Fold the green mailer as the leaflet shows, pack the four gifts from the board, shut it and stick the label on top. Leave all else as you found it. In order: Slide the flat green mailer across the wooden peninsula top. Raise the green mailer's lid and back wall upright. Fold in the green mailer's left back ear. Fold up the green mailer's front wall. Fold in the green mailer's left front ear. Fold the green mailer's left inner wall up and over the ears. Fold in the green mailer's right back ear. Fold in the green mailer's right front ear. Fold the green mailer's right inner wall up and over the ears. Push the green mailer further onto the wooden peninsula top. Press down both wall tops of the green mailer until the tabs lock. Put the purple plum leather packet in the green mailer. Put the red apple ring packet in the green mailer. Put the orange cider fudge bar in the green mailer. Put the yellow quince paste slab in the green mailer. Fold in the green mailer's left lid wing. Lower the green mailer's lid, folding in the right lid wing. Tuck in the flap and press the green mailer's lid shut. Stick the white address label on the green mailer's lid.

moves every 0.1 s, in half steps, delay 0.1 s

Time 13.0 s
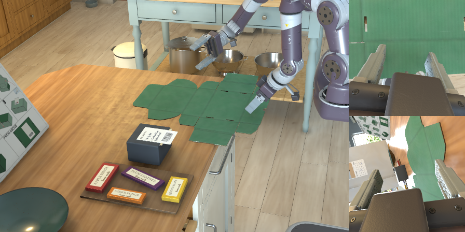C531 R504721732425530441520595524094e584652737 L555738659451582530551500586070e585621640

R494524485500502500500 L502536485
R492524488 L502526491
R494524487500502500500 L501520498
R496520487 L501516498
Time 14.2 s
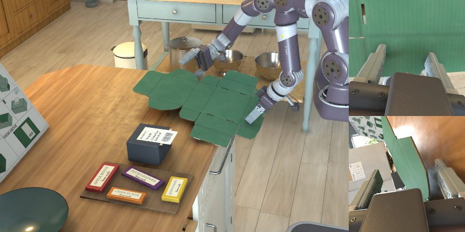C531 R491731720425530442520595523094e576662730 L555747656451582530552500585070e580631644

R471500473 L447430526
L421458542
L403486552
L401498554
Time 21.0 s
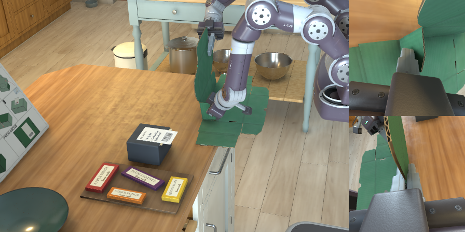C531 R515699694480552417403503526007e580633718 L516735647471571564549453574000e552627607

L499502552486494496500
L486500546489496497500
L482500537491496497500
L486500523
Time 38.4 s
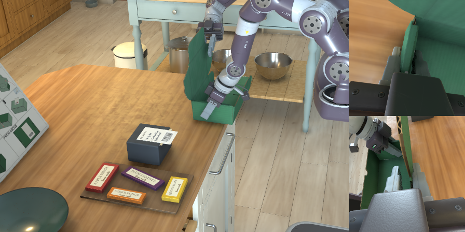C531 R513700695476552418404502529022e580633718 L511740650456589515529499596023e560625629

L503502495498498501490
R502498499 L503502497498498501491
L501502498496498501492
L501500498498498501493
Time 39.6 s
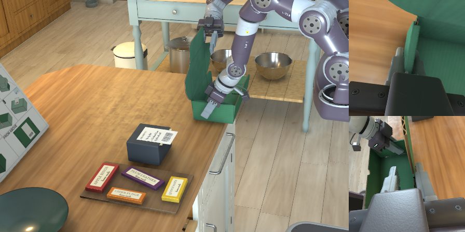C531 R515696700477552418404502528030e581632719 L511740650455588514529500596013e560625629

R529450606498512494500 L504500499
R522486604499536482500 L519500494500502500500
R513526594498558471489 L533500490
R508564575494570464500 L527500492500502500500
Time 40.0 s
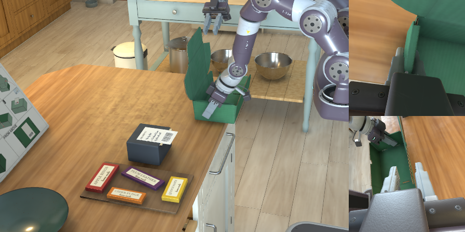C531 R520690722467554422411510544027e588630728 L513740649455588514530500596013e560624629

R504590557489574462492 L513500494
R500608529481568464500
R498618509476562469497
R498624494475558472500
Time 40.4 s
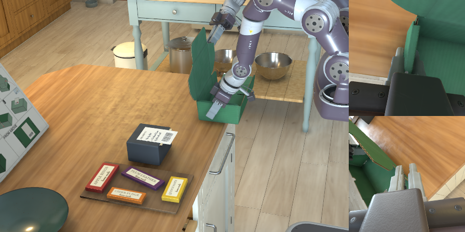C531 R520709732447557437448536577006e592631733 L516740648455588514530500595013e561624629

R496620480478552475494
R484600453489542476500
R479576429498532480500
R507540433504520486500
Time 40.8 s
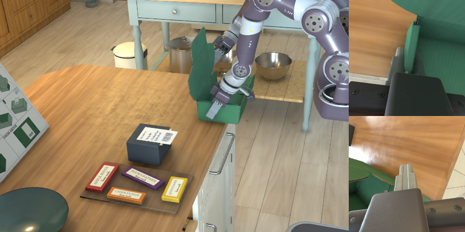C531 R517731727437559449482552583000e587640733 L516740649455588514530500595013e561624628

R548512452505510490500
R575496451506506492500
R579492437507504489500
R558494420507504489500
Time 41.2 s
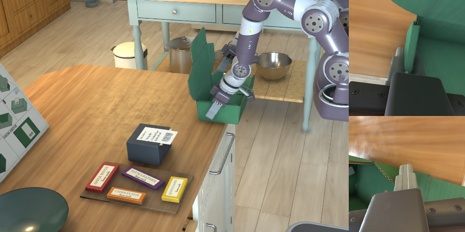C531 R527734715437565457493550586000e587635726 L516740648455588514530500595013e561624629

R530496412507504488500
R505500419509506487500
R488500437509506487500
R476502453509506489500
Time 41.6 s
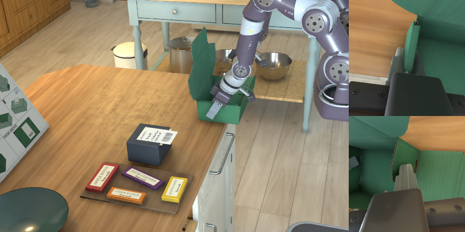C531 R531733700441572464501545589000e587627713 L516740648455588514531500595013e561624628

R468502464509506489500
R465502475508506491500
R468502482507504494500
R479500492
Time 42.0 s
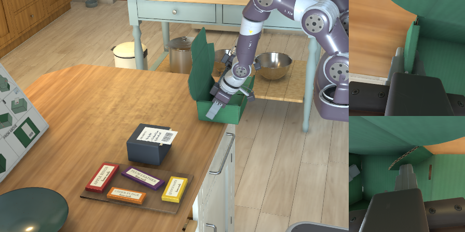C531 R524734693446579471508540592000e584626703 L516740648455588514530500595013e561624629

R498492501
R533458513
R568426524500500500500
R597424525502502499500
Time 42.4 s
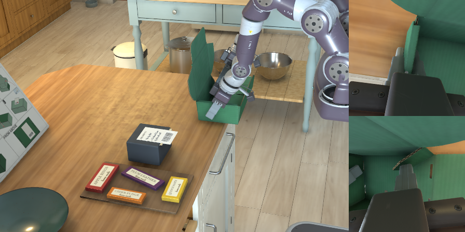C531 R527729694446579472509538592000e585623702 L515740648455588514530500595013e562623629

R618442519
R629460512503502497500
R632474509503502497500
R629502507505502496500
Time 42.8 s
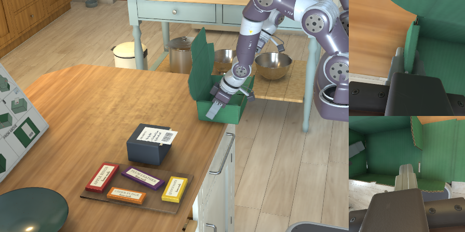C531 R550718698446580475510536593000e603608703 L516740648455588514530500595013e561624629

R619534507506502498500
R573576508504502501500
R516598512505500503500
R465572523
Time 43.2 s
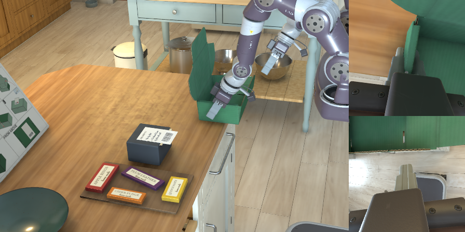C531 R569728700445580478512534593000e611610707 L516740648455588514530500595013e561624629

R431526529501500496500
R420498519500502492500
R425492501497502490500
R432490474497500490500
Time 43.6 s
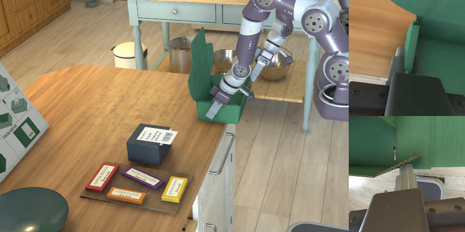C531 R555734704448582478513533593000e600619711 L515740648455588514529500596013e561624629

R441492457497500490500
R458492450502502491500
R476492455503504491500
R489494455504502493500
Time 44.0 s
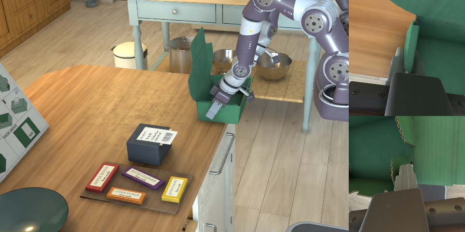C531 R545732696454586478516533593000e593617704 L515740648455588514530500596013e561624629

R499496454504502493500
R510498455502502493500
R515498460503502495500
R514500477501500498500
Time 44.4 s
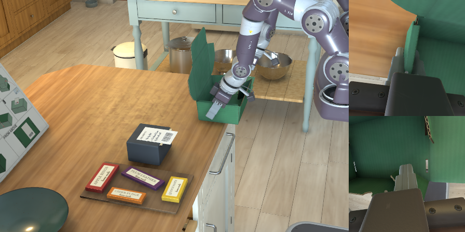C531 R545732687459589481520529594000e592616695 L516740648455588514531500595013e561624629

R510492493
R524456512
R544422529501500504500
R564430554506502515500
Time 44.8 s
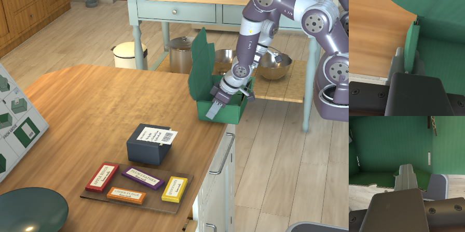C531 R548726687459589481520529594000e596612694 L516740648455588514531500595013e561623629

R577458575511502524500
R578492587513502530500
R575516590516502533500e546528551
R564548583518504534500
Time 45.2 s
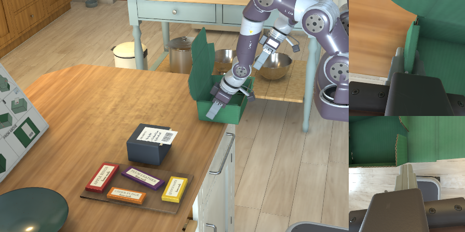C531 R563719702443582488516525595000e614606699 L516740648455588514530500595013e561624629

R556572575519508530500e485590596 Le500502500
R550584571519508530500
R547580565518508526500
R533552540511506517500
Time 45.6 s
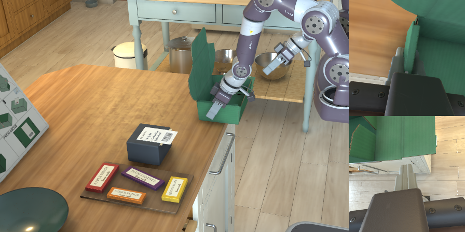C531 R574734718427568499515517597000e614623718 L516740648455588514530500595013e562624628

hold
hold
R501498498
R500506500502500501500
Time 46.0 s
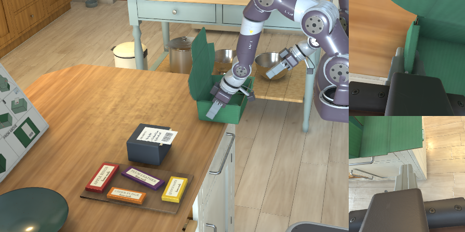C531 R577739721423564503516514598000e617633727 L516740649455588514530500595013e562624628

R488544508507502510500
R471578515512504519500
R457566517508502514500
R449530517
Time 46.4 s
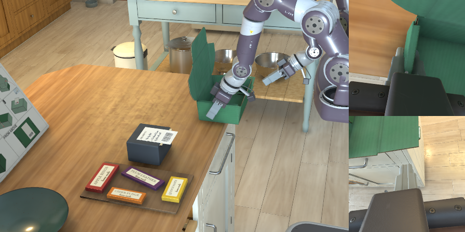C531 R573749723418557507516511598000e613646730 L516740648455588514530500595013e562624628

R450500515
R457482511502502499500
R470452511503504497500
R478422511505506494500
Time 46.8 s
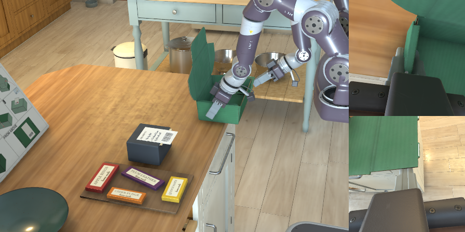C531 R563749727418557508516510598000e606649728 L516740648455588514530500595013e562624628

R473408506503508489500
R460402497501508483500
R446394480500508479500
R441388461501508477530
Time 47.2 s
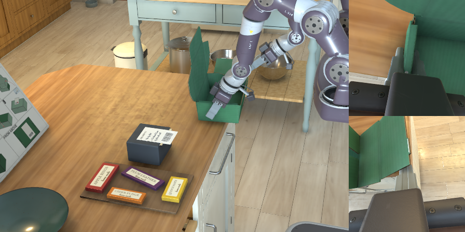C531 R556730727425564513522506597000e607628716 L515740648455588514527499596014e562624629

R444402444503510474500 L504500499498508501500
R452424431505510474540e524438420
R459456418499506475530e496458443 Le498500501
R464482413493502477529
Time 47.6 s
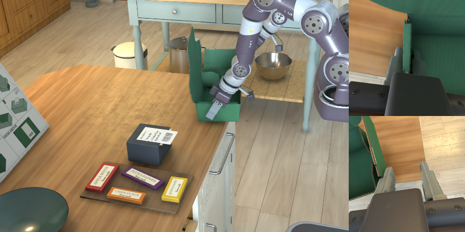C531 R546712715438576520530499595058e614609697 L515740648456589513527499596016e561624629

R468508420492500479500
R468528428492498479508 L503502503
R468554434490500480500
R469566453494502485500 L504500505499510502490
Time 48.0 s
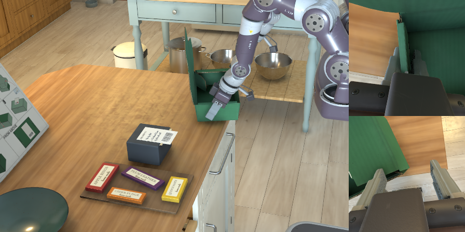C531 R540715701451586516529499596079e605605690 L515740648455589513527499596019e561624629

R477576478495500491500 L506500505500508500491
R484576503496500495500 L503500503501506502493
R485566521 L503500503501504502493
R481558527500500500485 L503500503500504500493
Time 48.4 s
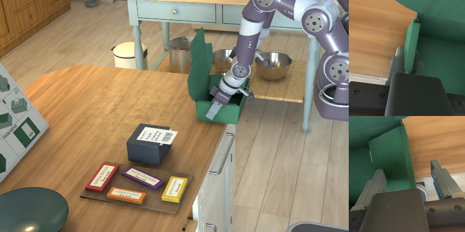C531 R535730697457589514530500595080e592614688 L515740648455588514529500596013e561624629

R476542524501500502500 L502500501500502500500
R474530516501500504475
R478518509
R485508506503500503479
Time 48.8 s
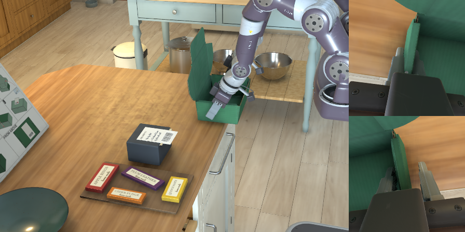C531 R530738701456589513530501595041e586624691 L515740648455588514530500596013e561624629

R493502504
hold
hold
R502500506502500499479
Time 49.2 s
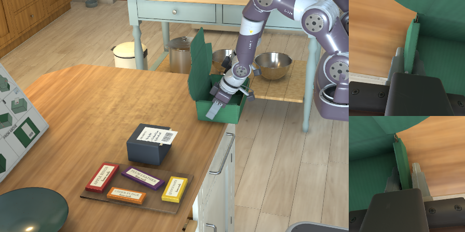C531 R528739701455588513530500596021e585625691 L515741648455588513529500596013e561624629

hold
hold
hold
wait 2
R503494512 L503492503
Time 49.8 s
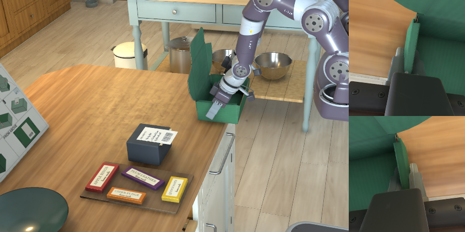C531 R528739701455588513529500596013e585625691 L515740648455588513529500596013e561624629

R508488519500504500500 L506486513
R513490536 L513486530
R519496551 L519492544
R519498557 L521496550
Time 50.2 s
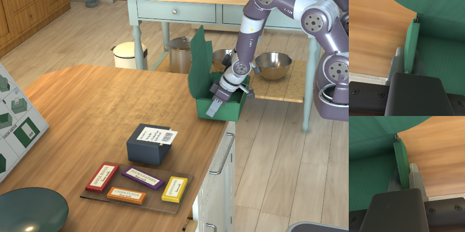C531 R529737704455588513529500596013e586624693 L516739651455589513529501596013e563623631

R519498551 L518496547
R512498534 L512496528
hold
hold
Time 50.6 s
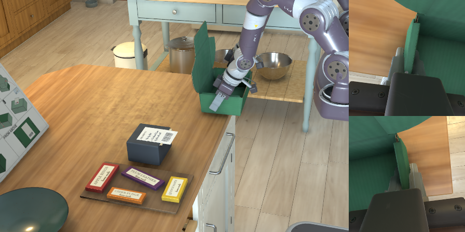C531 R532737713455588513529500596013e590625698 L519739660455588513529501596013e565623637

hold
B503501500
B514506500
B528512500
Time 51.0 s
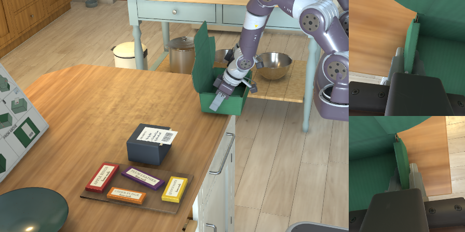C531 R532737713455588514529500596013e590625698 L519739660455588513529500596013e565623637

B541518500
B550522500
B554523500
B552522501
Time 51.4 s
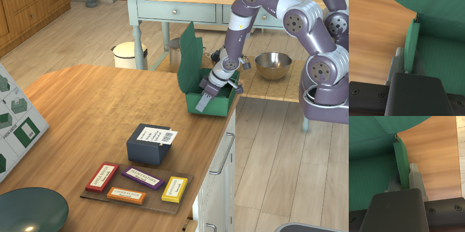C531 R516737712455588513529500596013e573625697 L503739659455588513529501596013e548623635

B546519501
B534515500
B520509500
hold
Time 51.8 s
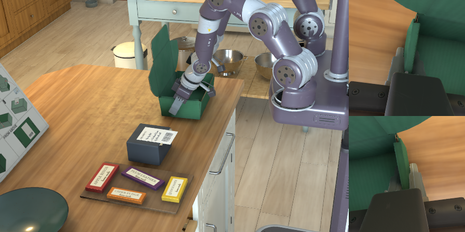C531 R494738710455588514529500596013e553625695 L481740657456589513529500596013e528623634

R510496505
hold
hold
hold
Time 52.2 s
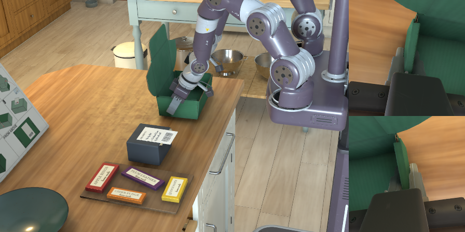C531 R494737709455588513529500596013e551625695 L481739657455588513529501596013e526623633

hold
hold
hold
hold
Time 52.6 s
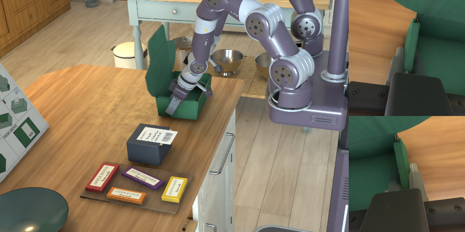C531 R492737710455588513529500596013e551625695 L480739657455589513529500596013e526623633

hold
R502508499500500500507 L500506500500500500507
R502516499 L502514499
R502520499 L502516499
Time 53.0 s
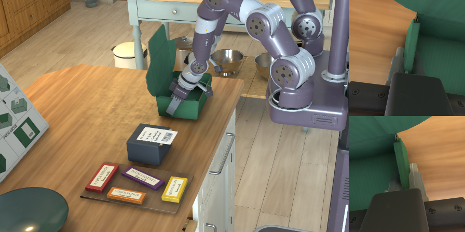C531 R493738710455588513529500596013e550625695 L480740657455588513528500596013e526624634

R502520499500500500507 L502516499
R502526499 L502524499
R502530499499502498507 L502530499
L502524499500502500507
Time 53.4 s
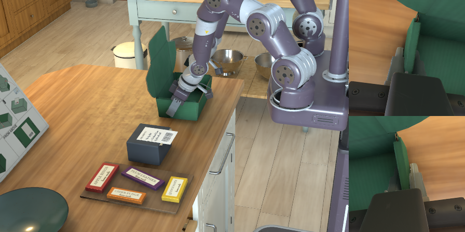C531 R493740710454588513528500596014e549628695 L480741657455588513528501596014e525626634

hold
hold
hold
hold
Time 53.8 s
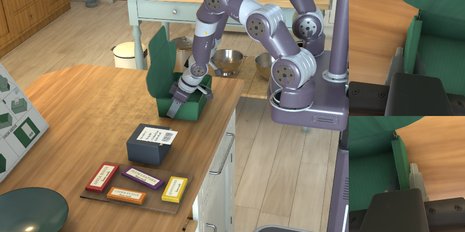C531 R493741710455588513528500596014e549628696 L480742657456589513528500596014e524626635

hold
R500510500 L499526498
R500506500 L499534498
R500504500 L499534498
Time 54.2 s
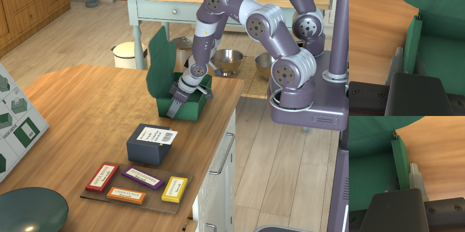C531 R493741710455588513529500596014e549628696 L480743657456589513528500596014e524626635

L498532499501502504500
hold
hold
hold
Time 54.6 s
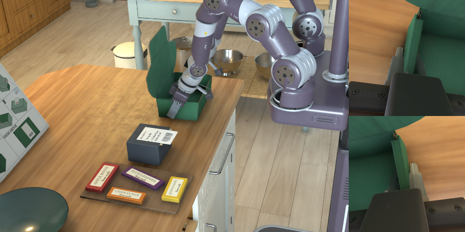C531 R493741710455589513529500596014e549628696 L481743657458590512528500596014e524627634

hold
hold
hold
hold
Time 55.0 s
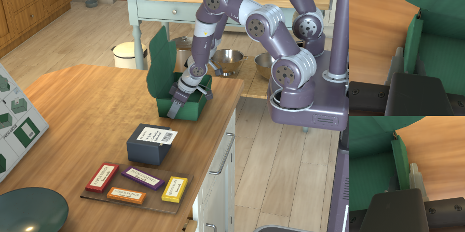C531 R493741710455589513529500596014e549628696 L481743657458590513528500596014e524627634

hold
hold
hold
hold
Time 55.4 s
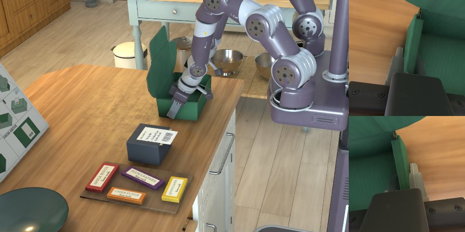C531 R493741710455589513529500596014e549628696 L481743657458590512528500596014e524627634

hold
hold
hold
hold
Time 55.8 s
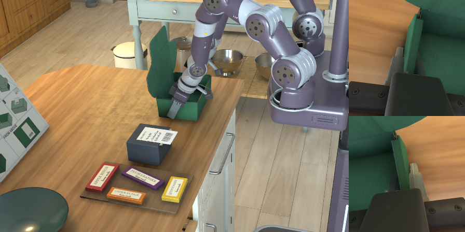C531 R493741710455589513529500596014e549628696 L481743657458590513528500596014e524627634

R500520500 L496516499
R500532500 L496508499
R499534498 L496506499
L496506501
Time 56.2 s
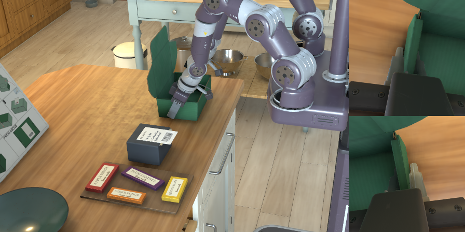C531 R493742710456589513529500596014e549629696 L481743657458590512528500596014e524626634

hold
R498530501
hold
hold
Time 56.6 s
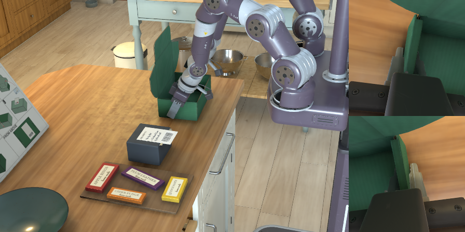C531 R493742709457589513529500596014e548629696 L481743657458590513529500596014e524626634

hold
hold
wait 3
R500514500501500504490 L498504501502500508490
R500502500501500504510 L500500500500500508510
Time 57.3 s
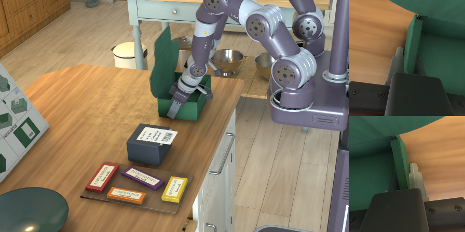C531 R493742709457589513529500596014e548629696 L481743657458590513529500596014e524626634

R500496500502500506508 L502496499500500506508
R504486499504500505510 L504488499504502505511
R519458492505500511500 L515466495516508504500
R536426487505502517500 L527440492526514503500
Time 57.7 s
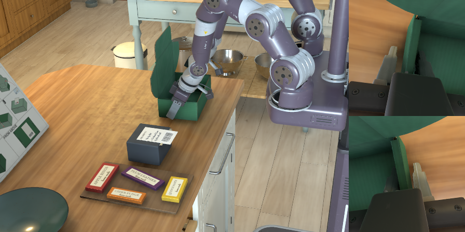C531 R494740710455588514529500596034e550628695 L481742657457589514530499596034e525625634

R551404483506502519500 L542416486522512496500
R556396485506500521500 L548396479507506489500
R541420492505498517500 L535414483
R520464498e536480494 L517458493498500494500e521464486
